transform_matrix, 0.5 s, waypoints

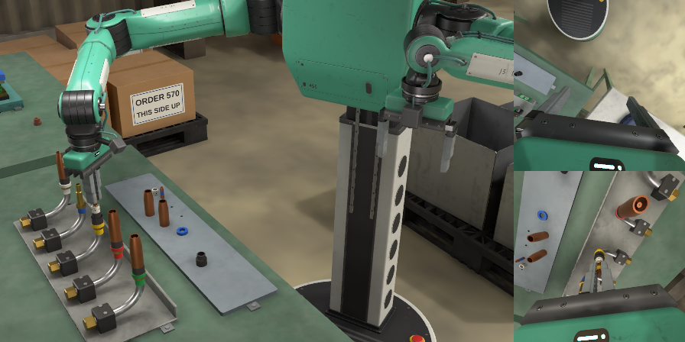R 639 -350 166, 0 0 -100, 98 20 0, 9. L 426 282 331, 0 0 -100, 0 100 0, 110. Base. Camera 1501 606 884, -75 -47 -47, -52 85 -1
right matrix: -0.199 0.980 -0.001 0.639 0.980 0.199 0.005 -0.350 0.005 0.000 -1.000 0.166; gripper: 0.009
left matrix: -1.000 -0.001 -0.002 0.426 -0.001 1.000 0.001 0.282 0.002 0.001 -1.000 0.331; gripper: 0.110
base: 0.000 0.000 0.000

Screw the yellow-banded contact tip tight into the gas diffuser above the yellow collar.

right matrix: 0.755 0.655 0.002 0.639 0.655 -0.755 0.004 -0.350 0.005 -0.002 -1.000 0.166; gripper: 0.000
left matrix: -1.000 -0.001 -0.002 0.426 -0.001 1.000 0.001 0.281 0.002 0.001 -1.000 0.331
